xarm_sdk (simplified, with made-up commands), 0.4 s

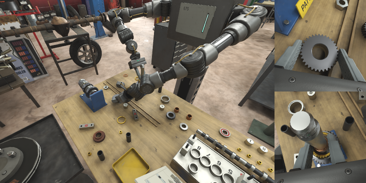R 465 -87 128, 12 65 -75, 98 -17 0, 28. L 653 -125 28, 16 -74 -65, -98 -21 0, 69. Base. Camera 958 410 618, -50 -55 -67, -74 67 0
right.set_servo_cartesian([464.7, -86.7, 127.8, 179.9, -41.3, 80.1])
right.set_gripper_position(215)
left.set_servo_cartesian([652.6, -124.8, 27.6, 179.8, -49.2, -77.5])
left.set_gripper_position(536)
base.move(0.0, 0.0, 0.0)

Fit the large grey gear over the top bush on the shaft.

right.set_servo_cartesian([464.6, -89.4, 128.1, 179.8, -41.2, 80.1])
right.set_gripper_position(316)
left.set_servo_cartesian([646.6, -123.4, 88.8, 180.1, -49.0, -75.6])
left.set_gripper_position(447)
